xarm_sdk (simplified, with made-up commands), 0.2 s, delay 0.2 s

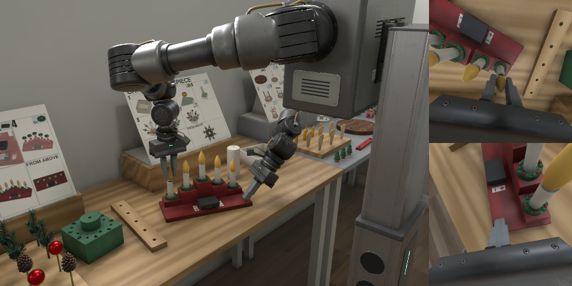R 326 55 812, 29 55 -78, 88 -48 0, 0. L 507 239 910, 0 0 -100, 24 97 0, 21. Base. Camera -339 942 1432, 63 -69 -36, -74 -67 -2
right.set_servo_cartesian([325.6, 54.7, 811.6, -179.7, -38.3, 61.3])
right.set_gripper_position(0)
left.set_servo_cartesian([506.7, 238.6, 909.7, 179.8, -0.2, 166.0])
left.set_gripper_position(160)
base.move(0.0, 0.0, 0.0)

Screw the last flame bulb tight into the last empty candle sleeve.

right.set_servo_cartesian([325.9, 54.1, 807.5, -179.8, -37.9, 61.3])
right.set_gripper_position(1)
left.set_servo_cartesian([507.5, 238.7, 901.9, 179.8, -0.1, 158.8])
left.set_gripper_position(0)
